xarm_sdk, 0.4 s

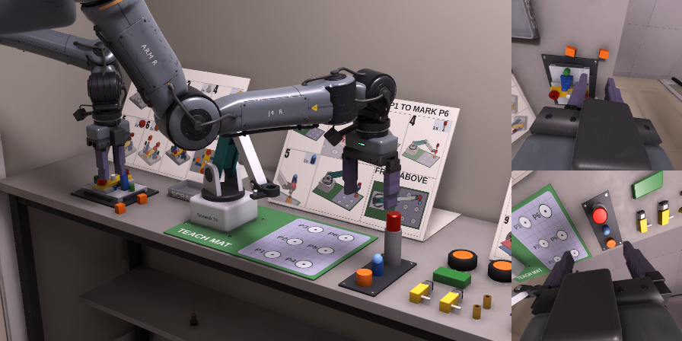R 537 -386 164, 0 0 -100, 0 -100 0, 94. L 333 264 94, 0 1 -100, -99 -12 0, 36. Base. Camera -558 -1399 732, 59 74 -33, 77 -63 -3
right.set_servo_cartesian([537.5, -385.9, 163.5, 179.9, 0.0, 0.0])
right.set_gripper_position(850)
left.set_servo_cartesian([332.6, 263.7, 94.3, -179.9, 0.4, -82.9])
left.set_gripper_position(323)
base.move(0.0, 0.0, 0.0)

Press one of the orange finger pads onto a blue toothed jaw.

right.set_servo_cartesian([537.6, -385.4, 163.2, 180.0, 0.0, 0.0])
left.set_servo_cartesian([325.7, 230.6, 51.5, -180.0, 0.5, -84.1])
base.move(0.1, 0.2, 0.0)
